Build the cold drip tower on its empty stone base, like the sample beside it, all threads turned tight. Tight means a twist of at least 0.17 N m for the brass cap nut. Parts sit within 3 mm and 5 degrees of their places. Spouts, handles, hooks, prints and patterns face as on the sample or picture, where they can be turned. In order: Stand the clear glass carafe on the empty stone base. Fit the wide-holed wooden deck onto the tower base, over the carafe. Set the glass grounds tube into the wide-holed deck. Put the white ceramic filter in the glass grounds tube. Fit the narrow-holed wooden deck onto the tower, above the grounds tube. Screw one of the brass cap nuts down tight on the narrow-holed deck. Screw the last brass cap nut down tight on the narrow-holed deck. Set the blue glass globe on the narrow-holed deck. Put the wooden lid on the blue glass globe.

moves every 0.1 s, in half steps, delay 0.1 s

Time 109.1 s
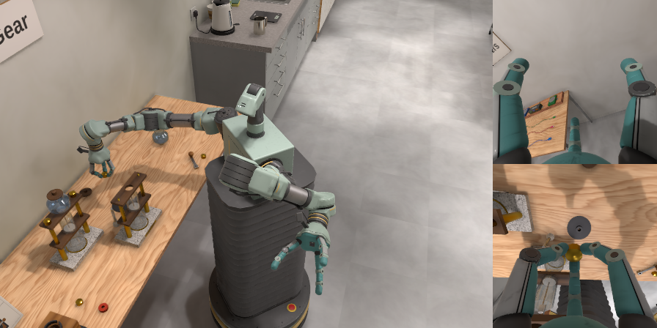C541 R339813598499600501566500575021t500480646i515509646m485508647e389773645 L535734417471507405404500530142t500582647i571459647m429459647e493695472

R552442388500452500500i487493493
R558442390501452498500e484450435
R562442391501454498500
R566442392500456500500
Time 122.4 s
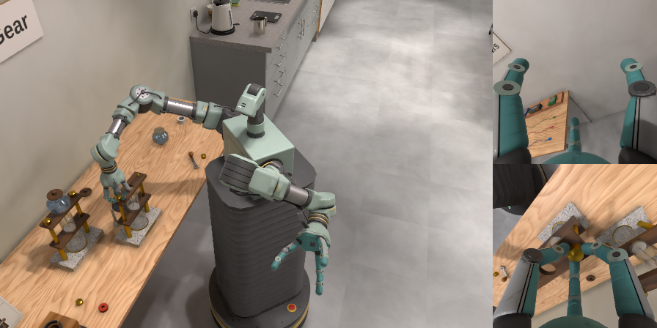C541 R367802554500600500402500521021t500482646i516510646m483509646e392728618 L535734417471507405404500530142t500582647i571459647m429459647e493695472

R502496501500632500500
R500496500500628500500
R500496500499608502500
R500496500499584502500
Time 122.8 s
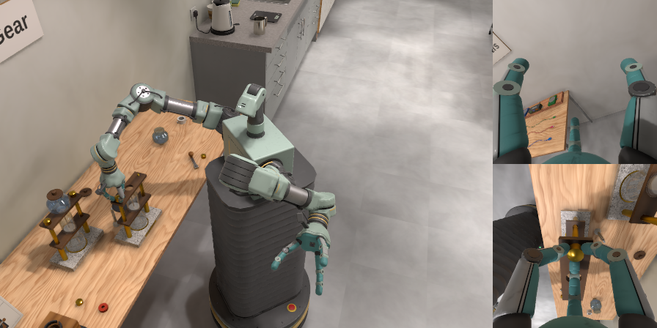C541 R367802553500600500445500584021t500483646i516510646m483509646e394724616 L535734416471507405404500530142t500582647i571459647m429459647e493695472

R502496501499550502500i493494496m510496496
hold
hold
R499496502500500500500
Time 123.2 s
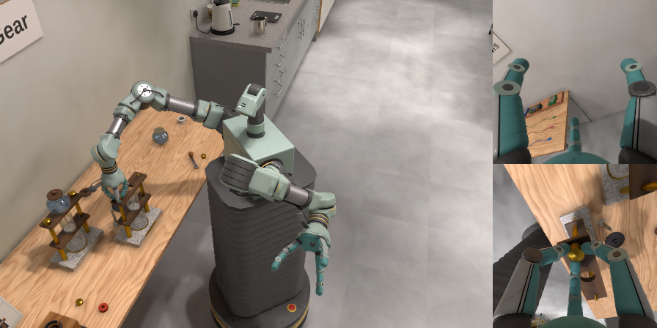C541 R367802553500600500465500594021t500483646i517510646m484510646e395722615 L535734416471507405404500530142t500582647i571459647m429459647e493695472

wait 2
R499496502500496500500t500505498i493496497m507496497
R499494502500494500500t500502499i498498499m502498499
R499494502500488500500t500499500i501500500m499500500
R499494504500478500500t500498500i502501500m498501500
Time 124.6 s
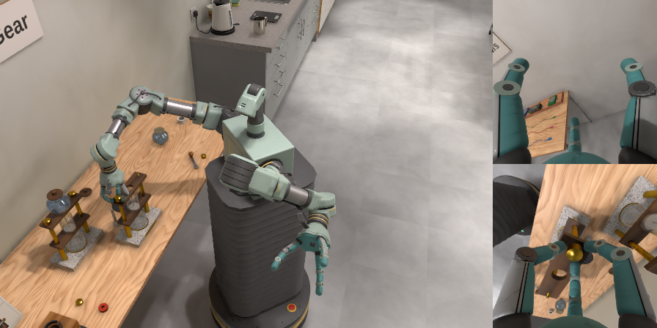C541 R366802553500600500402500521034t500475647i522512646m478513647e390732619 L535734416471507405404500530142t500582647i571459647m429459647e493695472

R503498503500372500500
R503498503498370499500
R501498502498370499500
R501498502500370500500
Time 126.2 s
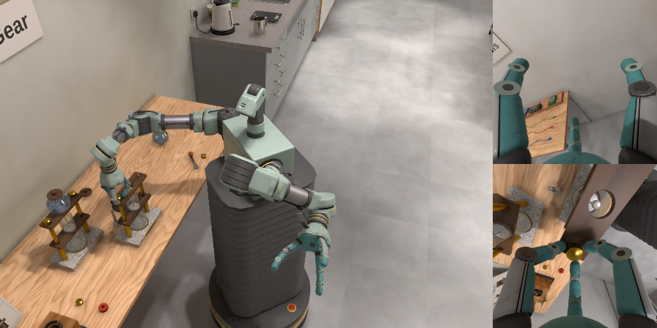C541 R366802554500600500599500483035t500475647i522513646m478513647e386761619 L535734416471507405404500530142t500582647i571459647m429459647e493695472

R502496501500372500500e502522488
R501498502499374502500t500504500i497498500m504498500e500512492
R501498502499392502500t500505500m505497500e501504498
R501498502500418500500t500505500i497498500
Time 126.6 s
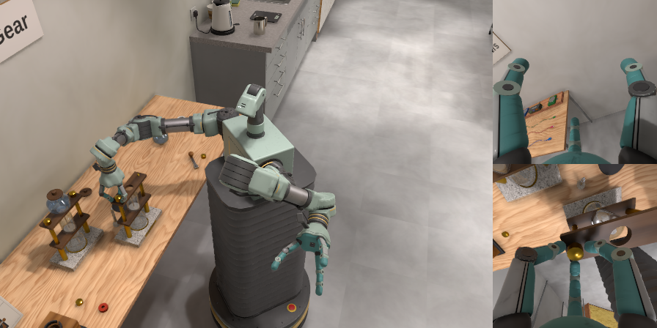C541 R366802553500600500582500557031t500477647i521512646m480512647e386764618 L535734416471507405404500530142t500582647i571459647m429459647e493694472

R501498502500452500500t500505500i496498500m505497500
Rt500504500i496498500
Rt500500499i496498500m501500499
Rt500503498i498498498m505497497
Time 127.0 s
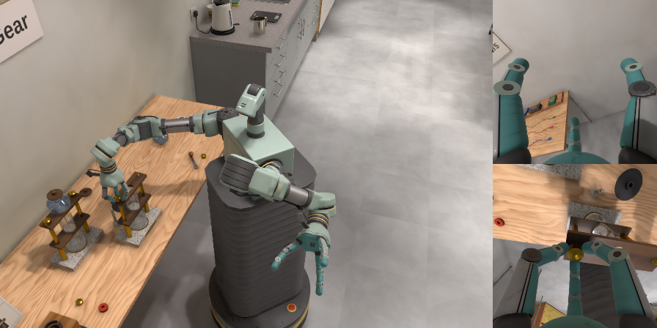C541 R366802553500600500562500578024t500481647i518511647m483510648e386764618 L535734416471507405404500530142t500582647i571459647m429459647e493695472

Rt500507497i494495496m509495495
R501496502500504500500t500510496i490493495m513493494
R501496502500522500500i491494496m512494495
R501496502500548500500t500508497m511494495
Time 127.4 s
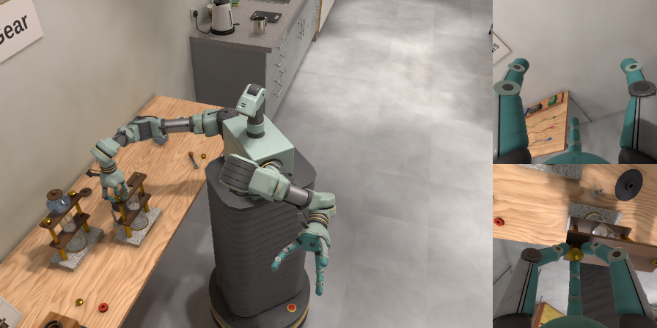C541 R366802553500600500563500578022t500482646i517510646m484509646e386764618 L535734416471508405404500530142t500582647i571459647m429459647e493695472

R503496503500582500500
R503496503498610499500t500506498i492496497m508494496
R503496503498626499500t500505498i493498497m506495497
R501496502500630500500
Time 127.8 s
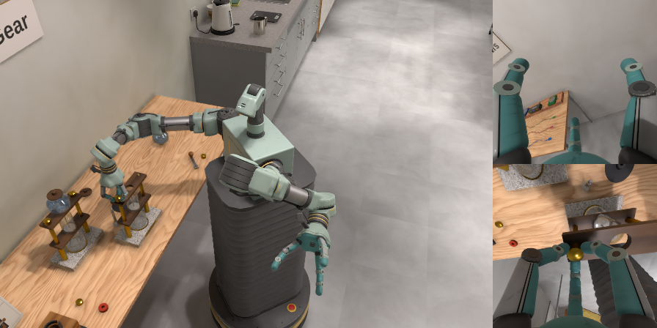C541 R366802553500600500593500536022t500482647i518509646m485510646e386758620 L535734416471507405404500530142t500582647i571459647m429459647e493695472

R501496502500630500500t500506497m507494496
R501496502500632500500t500507497i491497496m508494496
R503496503500632500500t500508497i490496496m509493496
R504496501500632500500
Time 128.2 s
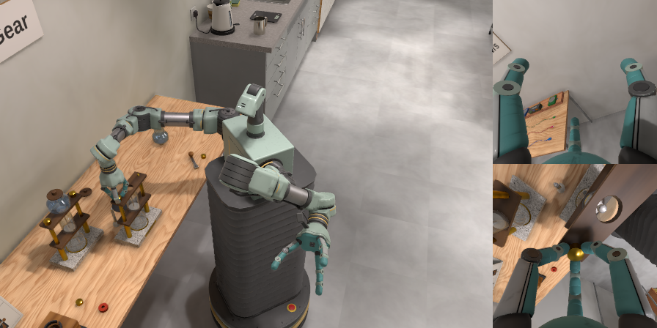C541 R366802554500600500591500458022t500482646i517509646m484509647e386750621 L535734416471507405404500530142t500582647i571459647m429459647e493695472

R504496501500630500500m509493495
R502496501498632499500i491497496
R502496501498632499500
R502496501500632500500
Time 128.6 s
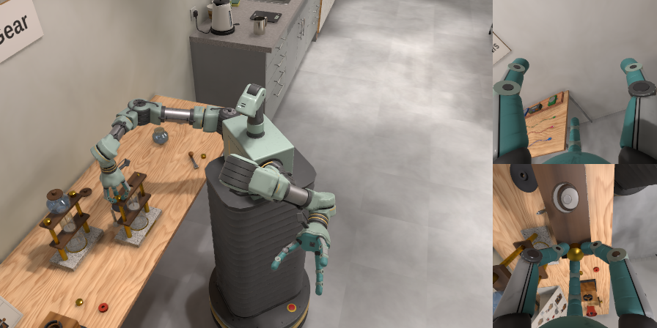C541 R366802554500600500532500405021t500481647i517509646m484509647e387743621 L535734417471507405404500530142t500582647i571459647m429459647e493695472

R502496501500630500500
R502496501500630500500
R502496501498632499500
R502496501500632500500
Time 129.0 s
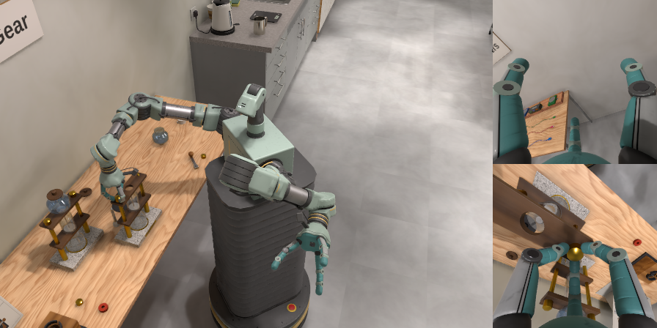C541 R366802554500600500454500411022t500481647i517509646m484509647e389735620 L535734417471507405404500530142t500582647i571459647m429459647e493695472

R502496501500632500500
R502496501500632500500
R500496500499632502500e510476488
R500496500499632502500e505488491
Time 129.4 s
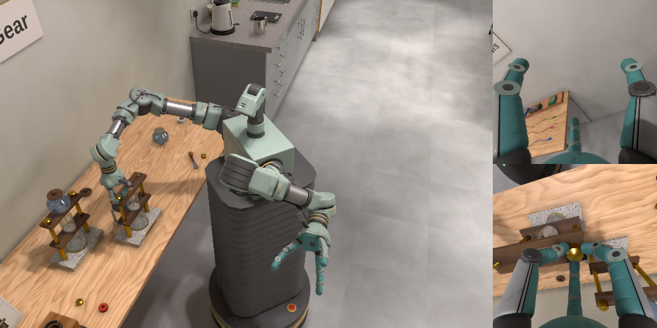C541 R367802554500600500404500472022t500481647i516510646m484509647e392729618 L535734416471507405404500530142t500582647i571459647m429459647e493695472

R499496502500630500500e502496494
R499496502500630500500e500500494
R499496502500632500500
R501496502499628502500
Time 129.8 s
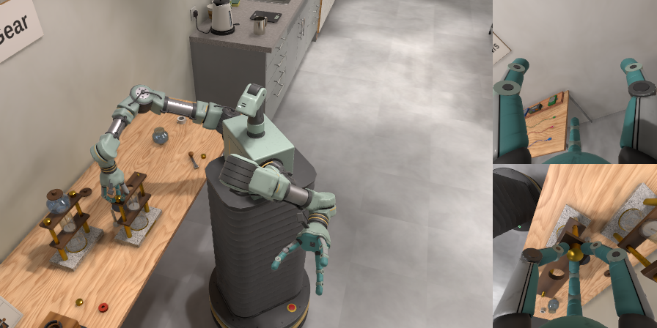C541 R367802553501600500409500541022t500481647i516510646m483508647e392728618 L535734416471507405404500530142t500582647i571459647m429459647e493695472

R501496502499610502500
R501496502499584502500
R501496502500550500500
Rt500507497i494497497m509495496
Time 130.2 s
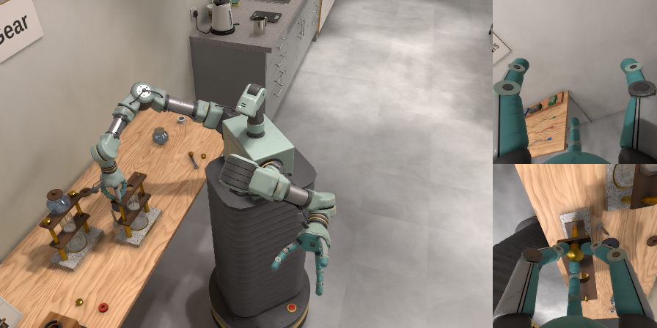C541 R367802553500600500460500592022t500482647i516510646m483509647e394722615 L535734416471508405404500530142t500582647i571459647m429459647e493695472

Ri494496497
hold
Ri493496497
Rt500505498i495497498m506496497
R501496504500498500500t500502499i498499499m502498499
R501496504500494500500t500499500i501500500m499500500
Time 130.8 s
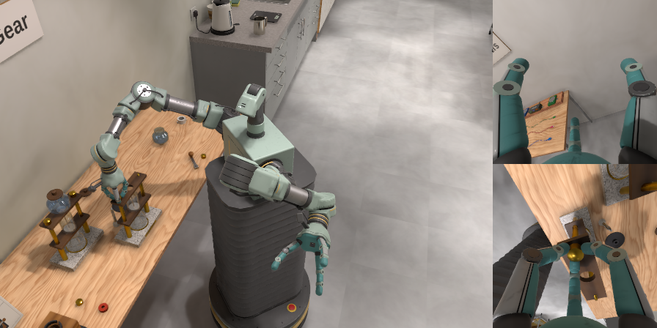C541 R367802553500600500465500594023t500482647i517510646m483509647e395722615 L535734416471507405404500530142t500582647i571459647m429459647e493695472

R501496504500488500500t500498500i502501500m498501500
R501496504500480500500t500497500i503502500m498502500
R501496504500464500500t500496500i504502500m497502500
R501498502500446500500t500495500m496503500
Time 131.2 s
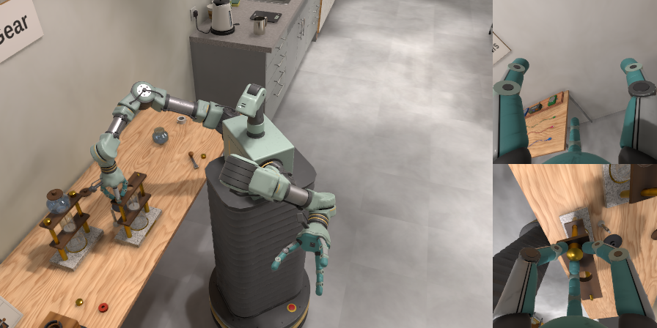C541 R366802554500600500454500589029t500478647i520512646m480511647e394723616 L535734416471507405404500530142t500582647i571459647m429459647e493695472

R501500502500418500500m497502499
R501500502500394500500
R501498502500378500500
R501498502500372500500
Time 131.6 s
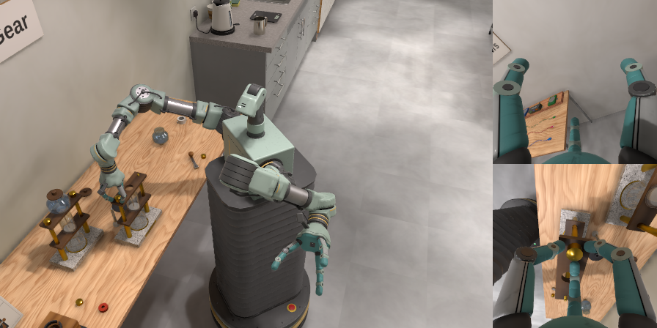C541 R366802554500600500413500549035t500474647i522513646m478513646e391729618 L535734416471507405404500530142t500582647i571459647m429459647e493695472

R501498502500370500500
R503498503500370500500
R501498502500370500500
R501498502498372499500
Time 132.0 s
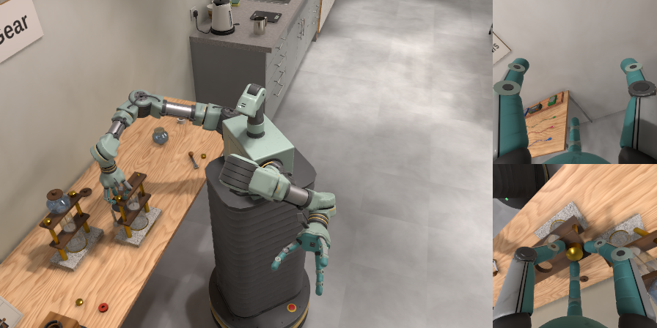C541 R366802554500600500404500471036t500474647i522513646m477513646e389736620 L535734416471507405404500530142t500582647i571459647m429459647e493695472

R501498502498372499500
R501498502500372500500
R503498503500370500500
R501498502500370500500
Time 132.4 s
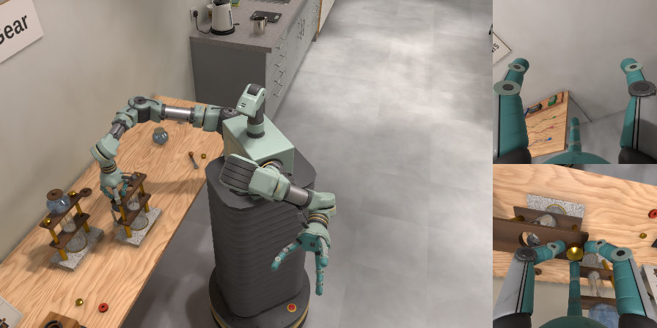C541 R366802554500600500453500412036t500474647i522513646m477513646e387744621 L535734416471507405404500530142t500582647i571459647m429459647e493695472

R501498502500372500500
R501498502499372502500
R502498501499372502500
R504498501500370500500
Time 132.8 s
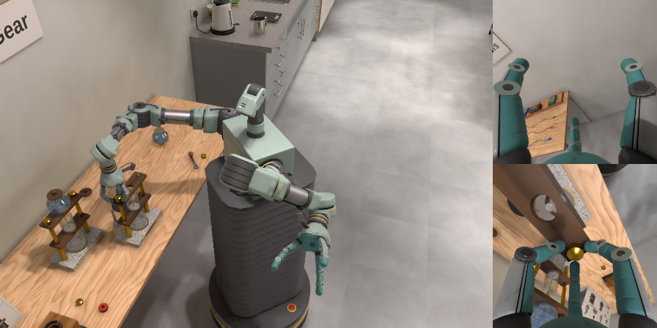C541 R366802554500600500530500404036t500474647i522513646m477513646e386751621 L535734416471507405404500530142t500582647i571459647m429459647e493695472

R501498502500370500500e496548486
R501496502500370500500
R501498502500372500500
R504498501500372500500
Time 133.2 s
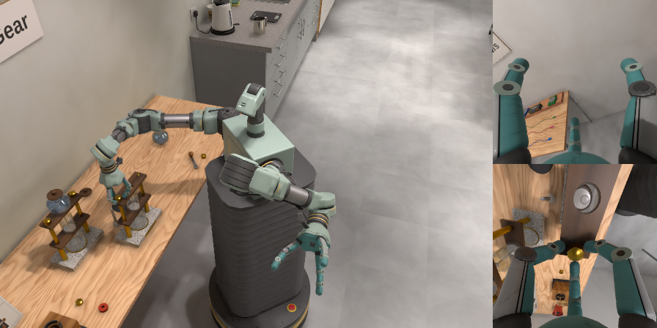C541 R366802554500600500589500454036t500474647i522513646m477513646e386758620 L535734416471507405404500530142t500582647i571459647m429459647e493694471

R504498501500372500500
R501496502500370500500
R501498502500370500500e502526488
R501498502500374500500t500505499i497498500m503499500e502516494
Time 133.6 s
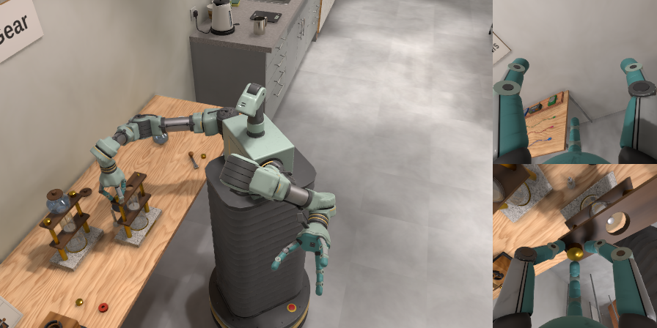C541 R366802554500600500595500532036t500474647i522513646m477513646e386764618 L535734416471507405404500530142t500582647i571459647m429459647e493694471

R501498502500394500500t500506499i496498500m508496500e501506496
R501496502499418502500i496498500m504498500e500496500
R501496502498452499500t500504500i496498500m504498500
Rt500504500i496498500m499500500
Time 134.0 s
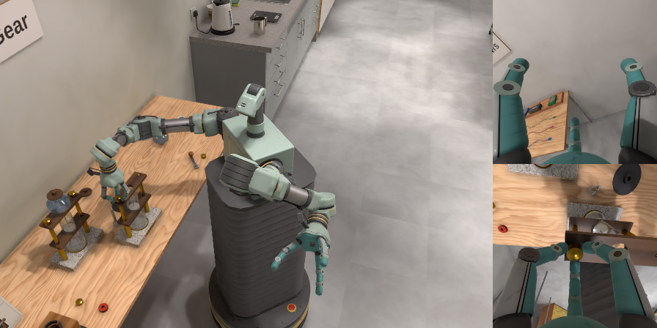C541 R366802554500600500564500577025t500480646i518511647m482510647e386764618 L535734416471507405404500530142t500582647i571459647m429459647e493695472

Rt500499500i499499500m501499500
R501498502500500500500t500503498i496497497m506497497
Rt500506497i492494495m511495495
R501498502499504502500t500508497i491494495m512494495
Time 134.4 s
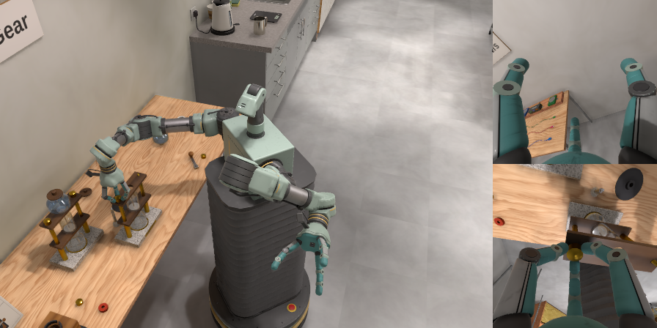C541 R366802554500600500563500578024t500480646i517510646m482510646e386764618 L535734416471507405404500530142t500582647i571459647m429459647e493695472

R501496502499522502500t500505498i493495497m509496496
R501496502500548500500
R501496502500582500500i493496497m507495497
R501496502500610500500
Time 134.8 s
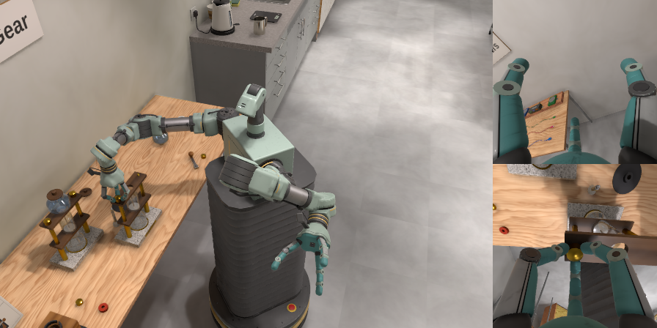C541 R366802554500600500580500560022t500481646i517509646m484510646e386761619 L535734416471507405404500530142t500582647i571459647m429459647e493695472

R501496502500626500500
R501496502500630500500
R501496502500630500500t500506498i491496496m508494496
R501496502500630500500
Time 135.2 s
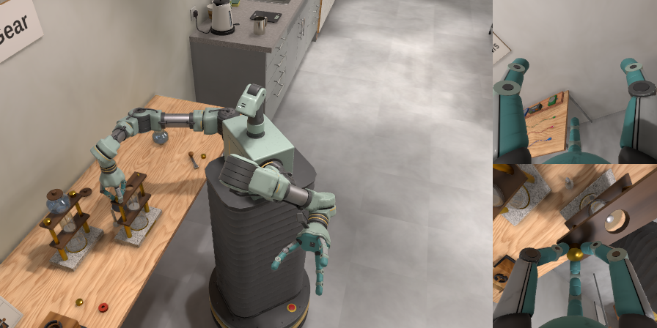C541 R366802554500600500599500487022t500481646i517509646m484510646e386754621 L535734416471507405404500530142t500582647i571459647m429459647e493695472

R501496502500632500500
R501496502500632500500
R501496502500632500500e505468497
R501496502500632500500
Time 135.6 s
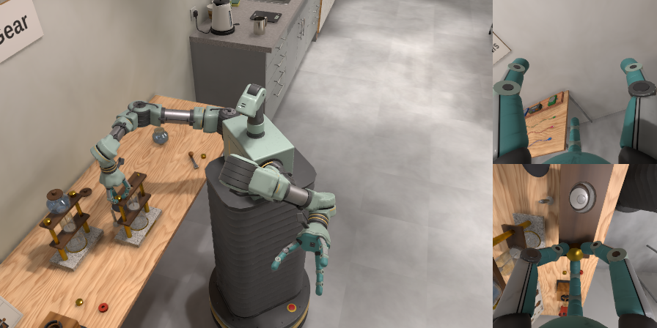C541 R366802554500600500559500419022t500481646i517509646m484510646e387746621 L535734416471507405404500530142t500582647i571459647m429459647e493695472

R501496502500632500500
R501496502500632500500
R501496502500630500500
R501496502500630500500t500506497i491497496m507493496
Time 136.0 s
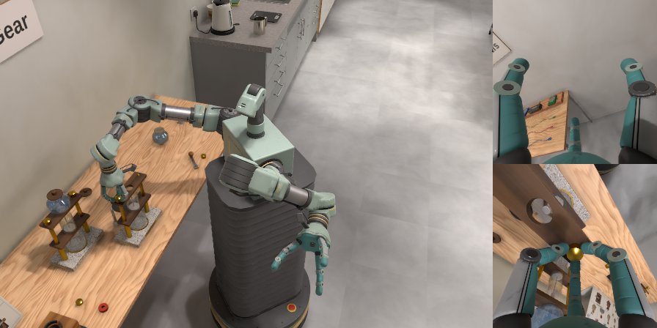C541 R367802554500600500482500402022t500481646i517509646m484510646e388740621 L535734416471507405404500530142t500582647i571459647m429459647e493695472

R501496502500630500500
R501496502499632502500
R501496502500632500500
R501496502500632500500
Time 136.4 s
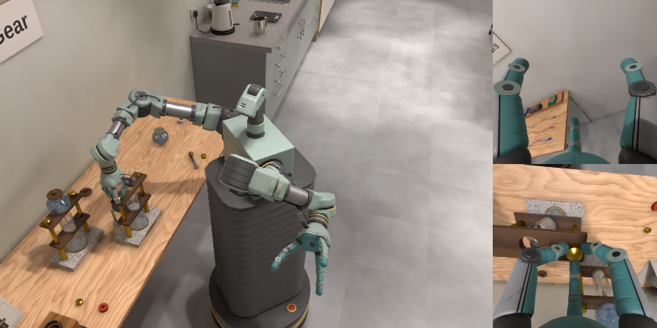C541 R367802553500600500417500445022t500481646i516510646m483509646e390732620 L535734416471507405404500530142t500582647i571459647m429459647e493695472

R501496502500632500500e511470484
R501496502500632500500e508480488
R501496502500632500500e502496494
R501496502500630500500e499504496
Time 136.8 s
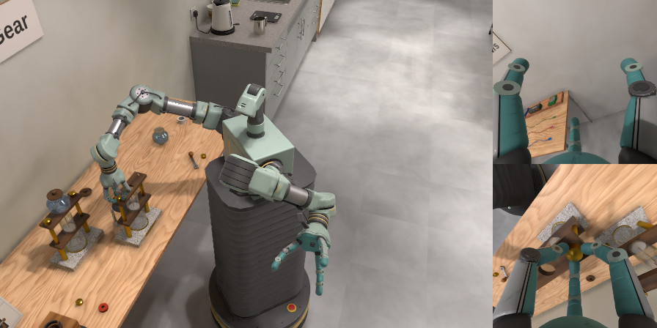C541 R366802553500600500402500522022t500481646i516510646m483509646e392728618 L535734416471507405404500530142t500582647i571459647m429459647e493695472

R501496502500630500500
R501496502500628500500
R501496502500610500500i493497497
R501496502499584502500
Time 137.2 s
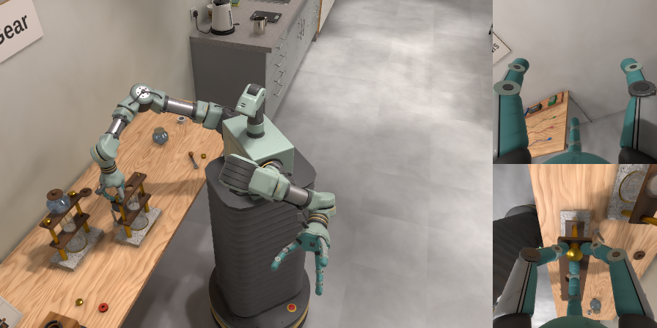C541 R366802554500600500445500584022t500481646i516510646m483509646e393724616 L535734416471507405404500530142t500582647i571459647m429459647e493695472

R501496502500550500500t500505498i495497498m507496497
Rt500504498i496498498m505496497
hold
hold
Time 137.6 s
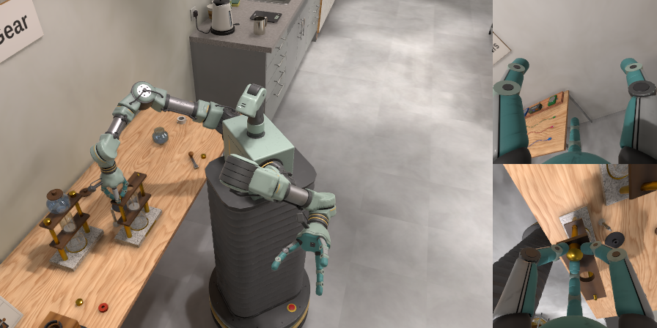C541 R366802554500600500465500594023t500480646i516510646m483509646e394722615 L535734416471507405404500530142t500582647i571459647m429459647e493695472

hold
R503496503499498502500t500503499i497499499m504497498
R503496503499494502500t500501500i499500500m501499500
R503496503500488500500t500499500i501500500m499500500
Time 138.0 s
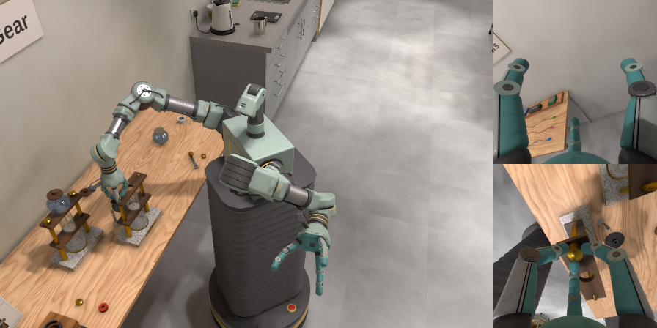C541 R366802554500600500464500593024t500480646i517510646m483509646e395722615 L535734416471507405404500530142t500582647i571459647m429459647e493695472

R501496502500480500500t500498500i502501500m498501500
R501498502500466500500t500497500i503501500m497502500
R501498502500446500500
R503500503500418500500i502501500
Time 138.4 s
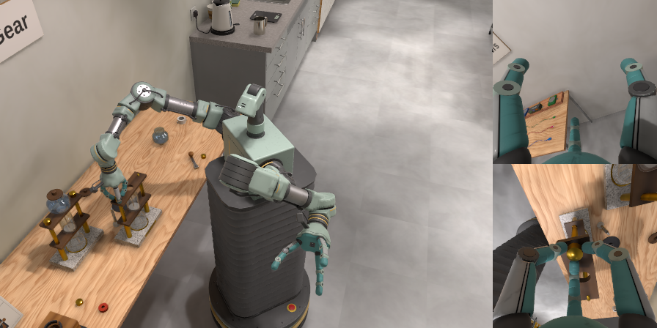C541 R366802554500600500447500585030t500477646i519511646m480511646e394724616 L535734416471507405404500530142t500582647i571459647m429459647e493695472

R501498502500392500500t500499500i502501500m499501500
R501498502500378500500t500498500m499501500
R501498502500372500500i501501500m499501500
R501498502500372500500m499501500
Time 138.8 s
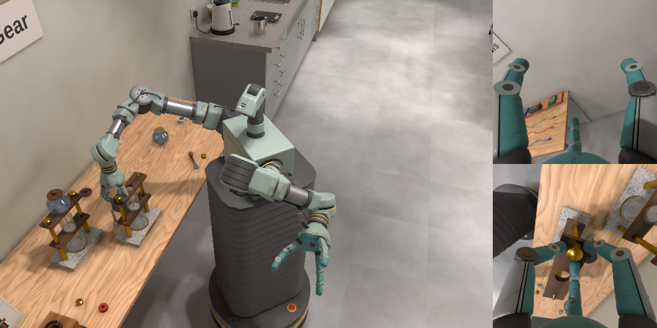C541 R367802553500600500408500540033t500475646i521512646m479512647e391729618 L535734416471507405404500530142t500582647i571459647m429459647e493695472

R503498503500370500500i501501500
R501498502500370500500
R501498502500372500500
R501498502500372500500
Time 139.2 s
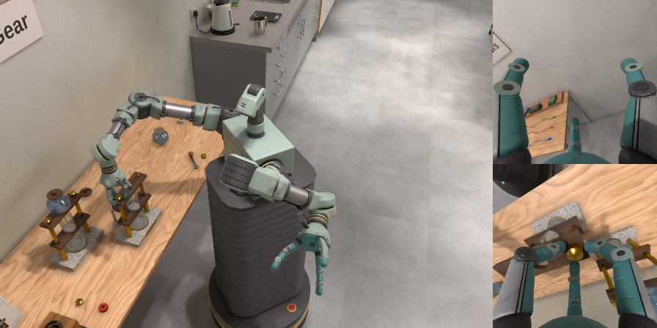C541 R366802554500600500411500453035t500475646i522513646m478512647e388738621 L535734416471507405404500530142t500582647i571459647m429459647e493695472

R501498502500372500500
R503498503500370500500
R501498502500372500500
R501498502500372500500
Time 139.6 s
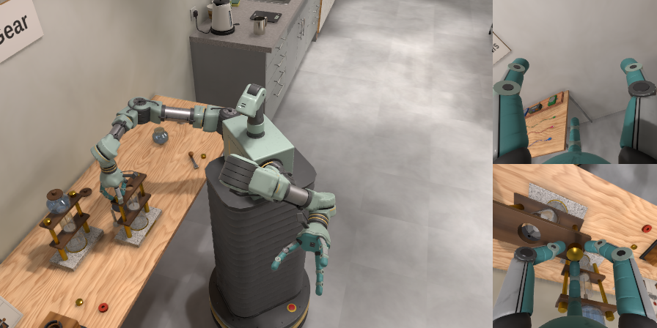C541 R367802554500600500471500404035t500475646i522513646m478512647e387746622 L535734416471507405404500530142t500582647i571459647m429459647e493695472

R501498502500372500500
R501498502500370500500
R501498502500370500500
R502498501500372500500
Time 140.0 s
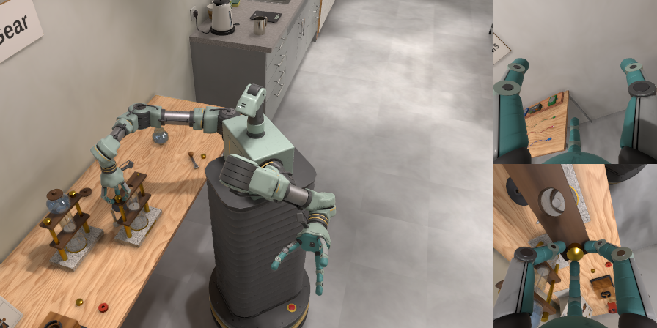C541 R366802554500600500548500412035t500475646i522513646m478512647e386752621 L535734416471507405404500530142t500582647i571459647m429459647e493695472

R504498501500372500500e498548487
R504496501500372500500
R503498503500370500500
R501496502499370502500
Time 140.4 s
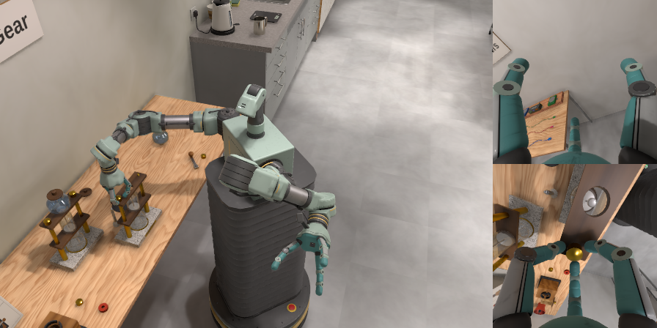C541 R367802554500600500596500472035t500475646i522513646m478512647e386760619 L535734416471508405404500530142t500582647i571459647m429459647e493695472

R501498502500372500500
R501498502500372500500e502526488
R501498502500376500500t500503500i497498500m504498500e501514490
R501498502500392500500t500504500i496498500e501504496
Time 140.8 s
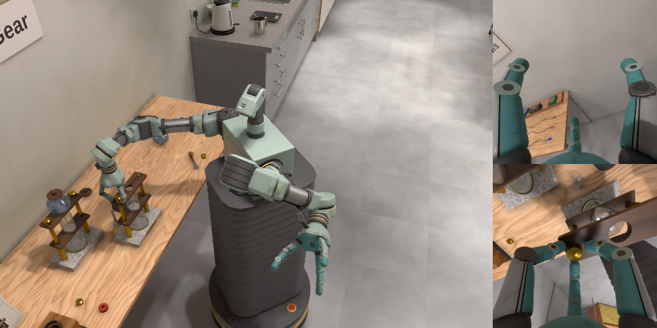C541 R367802554500600500588500548034t500475646i522513646m479512647e386765618 L535734416471507405404500530142t500582647i571459647m429459647e493695472

R501496502499418502500t500504500m504498500
R501498502500452500500t500504500i496498500m504498500
Rt500504500i496498500m504498500
Rt500502500i496498500m501500500
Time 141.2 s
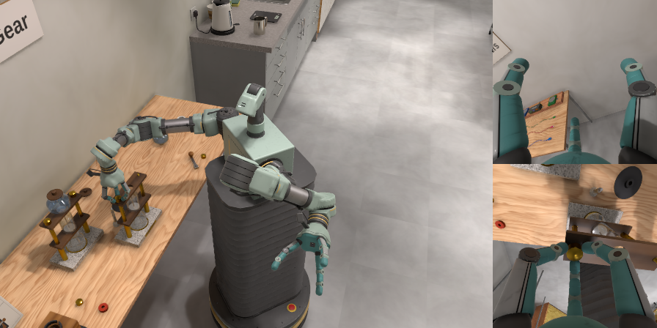C541 R366802554500600500563500577025t500480647i517510647m482510647e386765618 L535734416471507405404500530142t500582647i571459647m429459647e493694471

Ri498498499m503498498
Rt500505498i494496497m508496496
R503498503500504500500t500505497i493496496m509495496
R501498502500522500500i494496497m508496497
R501496502499548502500
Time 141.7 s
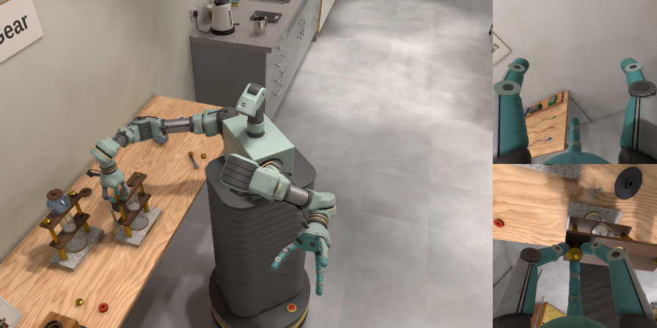C541 R367802554500600501566499575022t500481646i517509646m484509646e386765618 L535734416471507405404500530142t500582647i571459647m429459647e493694472

R501496502499582502500m506497497
R501496502499610502500t500504499i494497497m506496497
R501496502498626499500i494498497
R501496502498632499500
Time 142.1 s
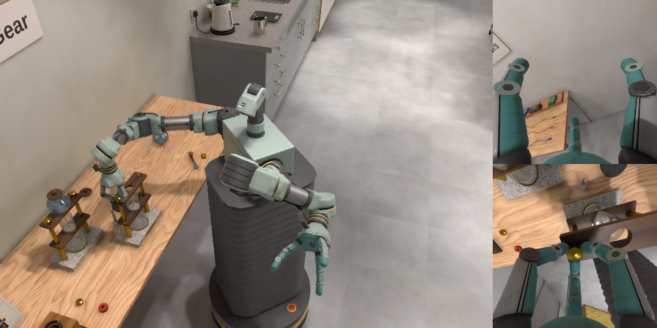C541 R367802553500600500597500525023t500481646i517509646m484510646e386759620 L535734416471507405404500530142t500582647i571459647m429459647e493694472

R501496502500632500500t500505498i493497497m506495497
R501496502500634500500t500506498i492496497m507495497
R501496502500634500500t500507497i491496496m508494496
R501496502500634500500
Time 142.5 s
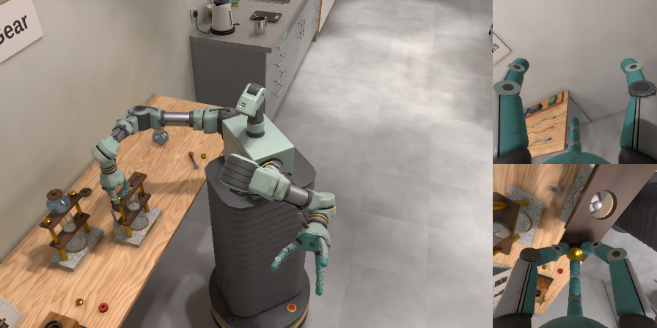C541 R367802553500600500585500447022t500481646i517509646m484509646e386751621 L535734416471507405404500530142t500582647i571459647m429459647e493694472

R501496502500632500500
R501496502500632500500
R503496503500632500500
R503496503500632500500
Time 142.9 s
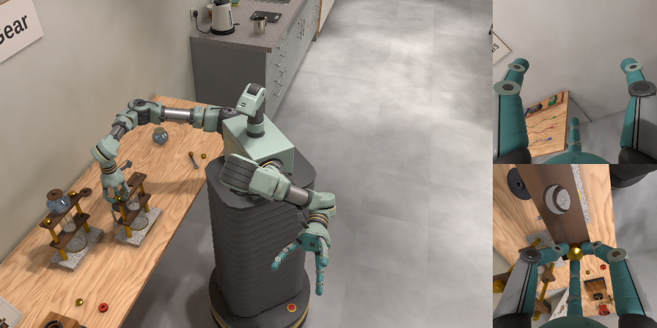C541 R366802554500600500519500402022t500481646i517509646m484509646e387743621 L535734416471507405404500530142t500582647i571459647m429459647e493694472

R501496502500632500500
R501496502500632500500
R503496503500634500500
R503496503500634500500
